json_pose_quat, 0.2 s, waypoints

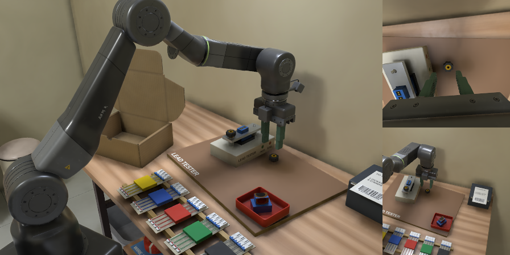R 584 -341 76, 0 0 -100, -36 -93 0, 41. Camera -302 -662 573, 75 50 -43, 54 -84 -5
{"arm": {"position": [0.584, -0.341, 0.076], "rotation": [0.002, -0.983, 0.184, 0.001], "gripper": 0.041}}

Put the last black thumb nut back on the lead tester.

{"arm": {"position": [0.585, -0.348, 0.054], "rotation": [0.002, -1.000, 0.018, 0.000]}}
